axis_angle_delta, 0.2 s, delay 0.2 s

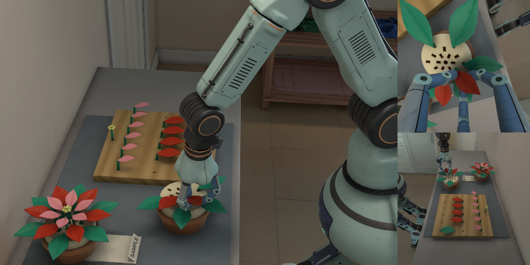R 380 103 118, 6 -7 -100, -53 84 -9, 25, tips 0 -23 144, 16 9 144, -17 9 144. Base. Camera 318 1021 976, 5 -81 -59, -100 -7 2

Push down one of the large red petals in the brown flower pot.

position: 0.0 0.0 0.5; rotation: 0.80 0.58 -0.16 0.4; gripper: 4.8; thumb: 0.0 -0.8 0.2; index: 1.3 0.8 0.3; middle: -1.1 0.8 0.3
base: 0.0 0.0 0.0
